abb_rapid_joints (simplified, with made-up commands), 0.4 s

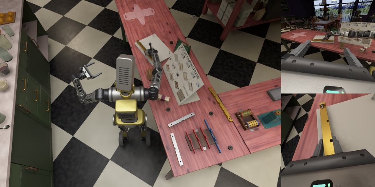R joints 72 14 -57 24 -92 39 -39, 759 -176 978, 68 40 -62, 51 -86 0, 28. L joints 15 41 55 136 -63 90 -18, 292 269 1281, 60 -79 -11, -79 -57 -23, 110. Torso joints 471. Base. Camera -692 -160 2547, 49 3 -87, -1 -100 -3
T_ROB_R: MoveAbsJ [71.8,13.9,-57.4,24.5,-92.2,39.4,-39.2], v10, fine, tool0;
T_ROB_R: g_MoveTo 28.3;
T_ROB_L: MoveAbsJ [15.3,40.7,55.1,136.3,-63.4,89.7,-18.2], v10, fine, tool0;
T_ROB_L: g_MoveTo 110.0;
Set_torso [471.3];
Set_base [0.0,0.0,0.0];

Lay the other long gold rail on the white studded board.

T_ROB_R: MoveAbsJ [71.8,13.3,-57.3,23.4,-92.1,39.1,-40.1], v20, fine, tool0;
T_ROB_R: g_MoveTo 46.3;
T_ROB_L: MoveAbsJ [15.3,40.7,55.1,136.3,-63.4,89.7,-18.3], v10, fine, tool0;
Set_base [-0.2,0.1,0.0];
